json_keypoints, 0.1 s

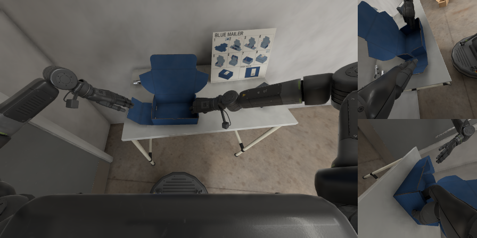R 487 -99 41, 47 10 -88, -5 99 9, 5, tips 16 38 124, 23 57 125, 6 58 125, -10 43 56, -22 41 51. L 420 330 121, -8 22 -97, -43 87 23, 30, tips 55 -104 74, 27 -144 97, 5 -153 102, -18 -145 97, -39 -121 88. Base. Head 0 55. Camera 82 1 589, 54 0 -84, 0 -100 0
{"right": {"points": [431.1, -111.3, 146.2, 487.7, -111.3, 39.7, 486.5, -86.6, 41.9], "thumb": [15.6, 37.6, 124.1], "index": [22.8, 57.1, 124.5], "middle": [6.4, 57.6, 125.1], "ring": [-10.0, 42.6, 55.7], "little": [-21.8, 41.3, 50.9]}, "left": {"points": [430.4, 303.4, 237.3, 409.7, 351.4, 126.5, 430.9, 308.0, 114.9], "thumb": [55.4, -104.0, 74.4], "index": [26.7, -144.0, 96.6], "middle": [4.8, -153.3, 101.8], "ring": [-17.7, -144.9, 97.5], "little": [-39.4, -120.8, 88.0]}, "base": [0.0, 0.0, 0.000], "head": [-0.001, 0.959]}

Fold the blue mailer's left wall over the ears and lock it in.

{"right": {"points": [430.0, -110.6, 141.9, 485.9, -108.1, 35.3, 484.9, -88.2, 37.1], "thumb": [20.9, 52.3, 119.1], "index": [22.1, 52.5, 123.0], "middle": [6.1, 53.1, 123.4], "ring": [-10.1, 42.8, 55.4], "little": [-21.4, 41.3, 50.9]}, "left": {"points": [403.7, 319.4, 230.9, 385.1, 351.7, 114.2, 410.6, 310.0, 109.0], "thumb": [55.6, -104.4, 74.8], "index": [26.6, -143.8, 96.4], "middle": [4.8, -153.8, 101.1], "ring": [-17.6, -144.7, 97.4], "little": [-39.9, -122.6, 85.5]}}
